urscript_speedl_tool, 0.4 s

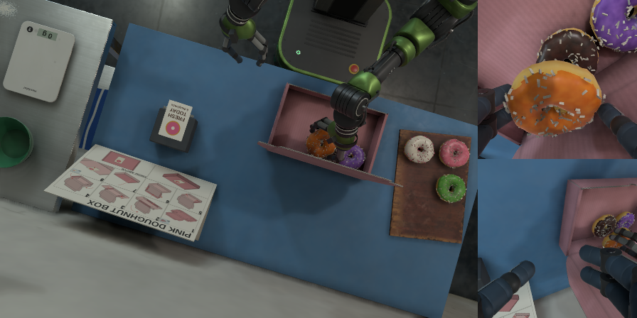R 30 1145 317, 28 83 -48, 93 -36 -10, 43, tips 0 -30 145, 12 29 147, -12 29 146. L 258 1266 92, -24 96 -12, 43 0 -90, 80, tips 0 48 146, 12 -49 147, -12 -48 147. Base. Camera 1377, 0 100 3, 100 0 0

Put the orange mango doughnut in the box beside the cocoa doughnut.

speedl(in_tool([0.000, -0.002, 0.000, 0.00, 0.00, 0.00]), a=5) # right
rq_move(169) # right
set_thumb([0.000, 0.000, 0.000]) # right
set_index([0.000, 0.000, 0.000]) # right
set_middle([0.000, 0.000, 0.000]) # right
speedl(in_tool([-0.076, -0.084, 0.112, 0.00, 0.00, 0.00]), a=5) # left
rq_move(123) # left
set_thumb([0.000, 0.000, 0.000]) # left
set_index([0.000, 0.000, 0.000]) # left
set_middle([0.000, 0.000, 0.000]) # left
set_base([0.000, 0.000, 0.000])
